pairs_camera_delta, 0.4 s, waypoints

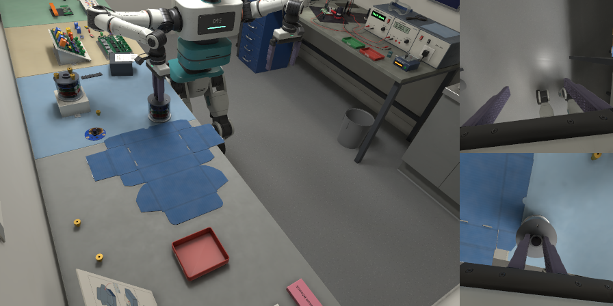R -311 -249 1447, -11 72 68, -58 -61 55, 31. L 234 -408 1529, -12 73 68, -86 27 -44, 128. Base. Camera 948, 11 -73 -68

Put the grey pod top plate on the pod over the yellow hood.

R: position x=-1 y=+4 z=+4 rotation rx=+0.1 ry=+0.1 rz=+0.0 grip=+15 | L: position x=+1 y=+0 z=+1 | base forward=+0 left=+0 turn_left=+0.0
